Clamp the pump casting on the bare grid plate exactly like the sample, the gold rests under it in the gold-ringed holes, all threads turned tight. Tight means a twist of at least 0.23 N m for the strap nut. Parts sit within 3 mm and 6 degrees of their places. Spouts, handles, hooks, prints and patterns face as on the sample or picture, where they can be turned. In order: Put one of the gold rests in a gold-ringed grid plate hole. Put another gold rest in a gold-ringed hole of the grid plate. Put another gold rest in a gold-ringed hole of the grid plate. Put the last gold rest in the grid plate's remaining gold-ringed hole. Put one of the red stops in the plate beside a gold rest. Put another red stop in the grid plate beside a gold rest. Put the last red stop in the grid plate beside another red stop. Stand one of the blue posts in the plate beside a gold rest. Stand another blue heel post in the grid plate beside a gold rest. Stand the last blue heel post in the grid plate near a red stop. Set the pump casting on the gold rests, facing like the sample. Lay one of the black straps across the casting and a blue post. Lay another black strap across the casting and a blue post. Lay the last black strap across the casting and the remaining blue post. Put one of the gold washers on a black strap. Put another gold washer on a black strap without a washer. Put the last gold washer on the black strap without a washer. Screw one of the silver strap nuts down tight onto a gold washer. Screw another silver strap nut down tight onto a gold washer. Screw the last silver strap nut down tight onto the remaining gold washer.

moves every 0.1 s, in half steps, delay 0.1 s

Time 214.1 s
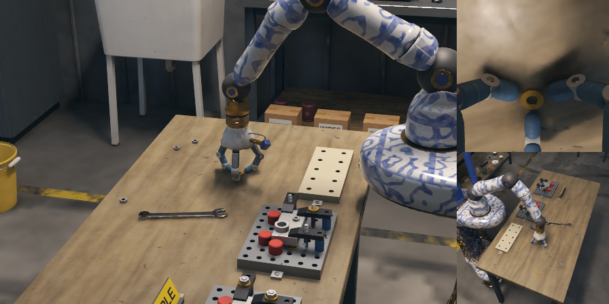C526 R503737696500600500406500465031t500477632i521512632m480512633e552611680

Rt500504500i496498500m504498500
Rt500503500i496498500m504498500
Rt500503500i496498500m504498500
Rt500503500i496498500m504497500
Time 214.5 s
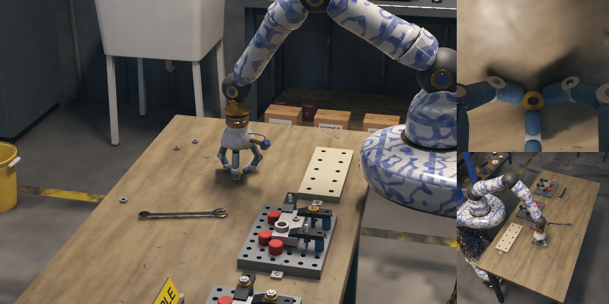C526 R503737696500600500406500465021t500482632i516509632m484509633e552611680

Rt500500499i499499499m501499499
Rt500502498i496498497m504498497
hold
Rt500503498i495497497m505497497
Rt500503499i496498498
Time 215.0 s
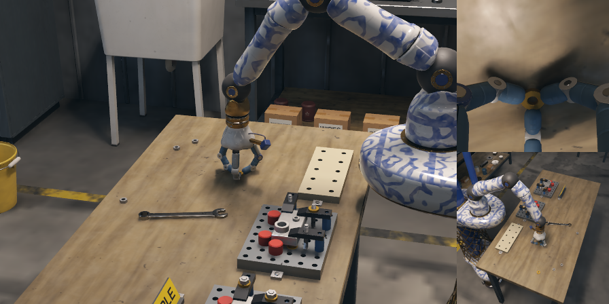C526 R503737696500600500406500465018t500482632i515509632m485509632e552611680

hold
Rm504498498
hold
R500500500
R500496500
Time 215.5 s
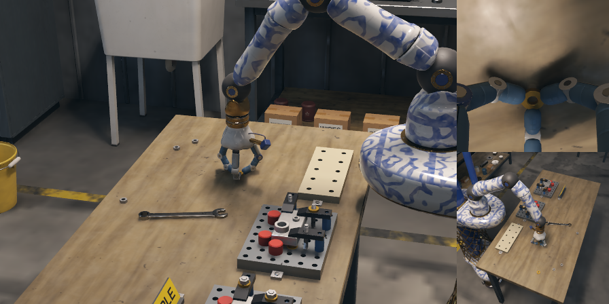C526 R503737696500600500406500465018t500483632i515509632m485508632e552611680

R500492500
R500482500
R500470500t500503498i496497497m505497497
R502446496
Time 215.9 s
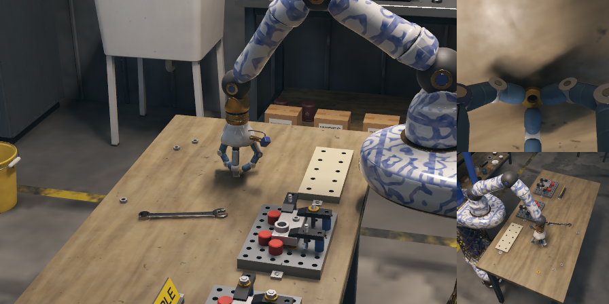C526 R503734696500600500406500465018t500483632i514509632m486508632e552609679

R505424489
R514410469e542440467
R520406450e550436456
R529418429
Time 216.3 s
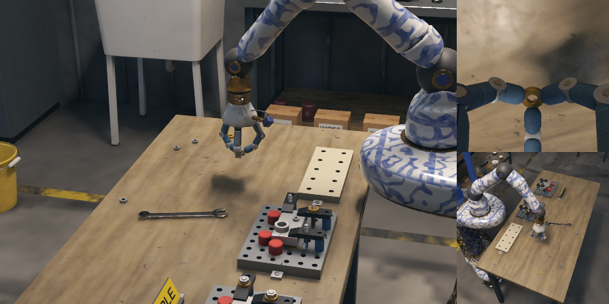C526 R506717692499600501406500465018t500483632i515508632m486508632e560599675

R537436414
R542458402
R545474395
R545488393
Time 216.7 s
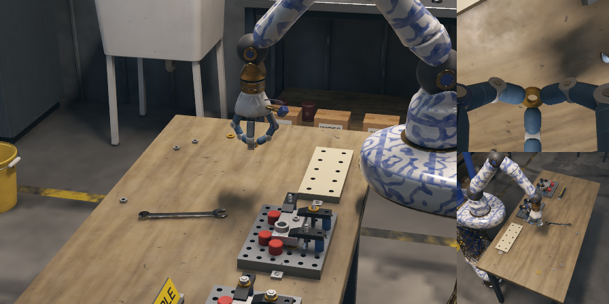C526 R514705672499600501406499465018t500483632i515508632m486508632e571587665

R545496393
R543500393
R545500395
R545504397
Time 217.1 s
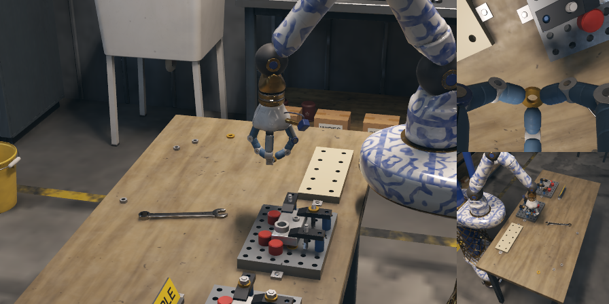C526 R524704649500600501406500465018t500483632i515508632m486508632e579582655

R540512404
R529522431
R517530462
R508522483
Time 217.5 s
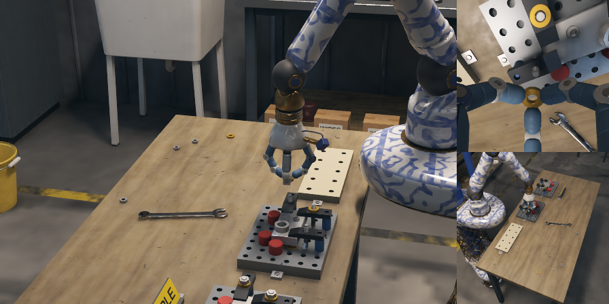C526 R532708631500600501406500465018t500483632i515508632m486508632e582582647

hold
hold
Ri496496498m504497498
R500500502
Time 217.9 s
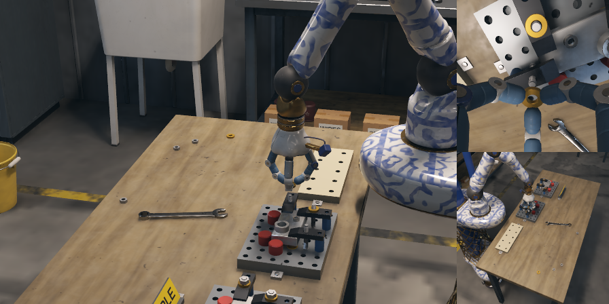C526 R533709629500600500406500465018t500483632i515508632m486508632e580583645

R498510502
R498520502502500498500
R498524502
R500522502500500498500
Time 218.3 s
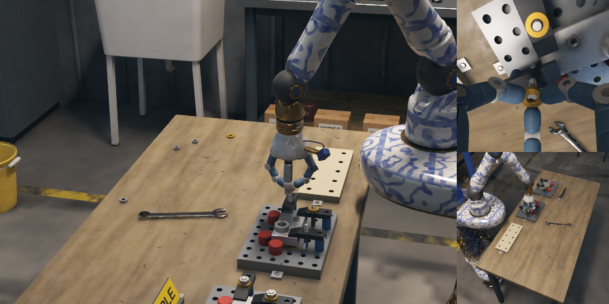C526 R532712630501600501406501465017t500482632i515508632m486508632e578584645

R500518502
R500512500
R500512498
R500514500
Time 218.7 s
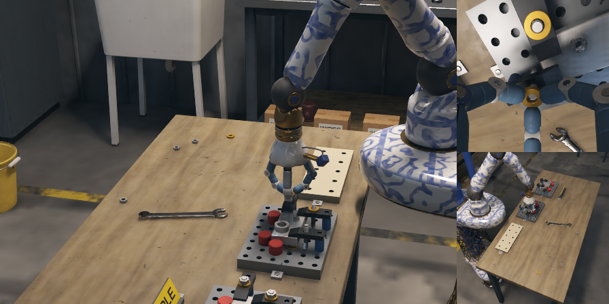C526 R532716630502600501406502465017t500482632i515508632m486508632e575586644

R500516500
R500512500
R500506500
hold
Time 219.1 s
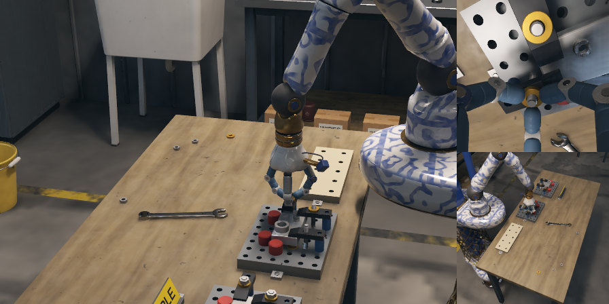C526 R532719630502600501406502465017t500482632i515508632m486508632e573588643

hold
Rt500502499i498498499m502499499
Rt500499500i499500500m501500500
Ri501501500m499501500
